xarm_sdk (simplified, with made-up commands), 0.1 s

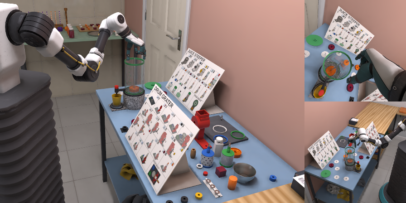R 548 -395 310, 1 0 -100, 45 -89 0, 48, tips 15 4 126, 15 90 126, 6 44 74, -10 40 66, -21 39 60. Base. Camera -923 -819 822, 87 19 -45, 24 -97 4
arm.set_servo_cartesian([547.8, -395.0, 310.4, 179.8, -0.5, 26.6])
arm.set_gripper_position(422)
arm.move_thumb(15.3, 4.3, 126.2)
arm.move_index(15.4, 90.2, 125.8)
arm.move_middle(6.0, 43.8, 74.3)
arm.move_ring(-9.7, 40.2, 66.3)
arm.move_little(-21.5, 38.7, 59.9)
base.move(0.0, 0.0, 0.0)

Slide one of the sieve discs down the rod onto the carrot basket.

arm.set_servo_cartesian([510.6, -422.1, 279.5, 179.6, -0.1, 24.1])
arm.set_gripper_position(387)
arm.move_thumb(15.3, 4.3, 123.2)
arm.move_index(15.4, 80.2, 109.8)
arm.move_middle(6.1, 43.8, 74.9)
arm.move_ring(-9.8, 40.3, 65.6)
arm.move_little(-21.1, 39.1, 59.5)
